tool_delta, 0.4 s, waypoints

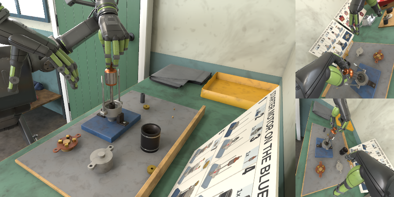R -217 185 410, 0 100 0, 91 0 41, 96, tips 15 -12 123, 21 106 124, 4 106 125, -13 107 122, -28 104 102. L -106 192 601, 2 100 -2, -41 2 91, 14, tips 15 -33 124, 24 -61 125, 6 -63 126, -10 -42 56, -22 -42 51. Base. Camera 427, 2 46 89, 100 -5 0

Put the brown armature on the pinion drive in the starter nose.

R500500500 L501501522500500500486t502473488i497513495m499515493r500500500l501500500 B500500500
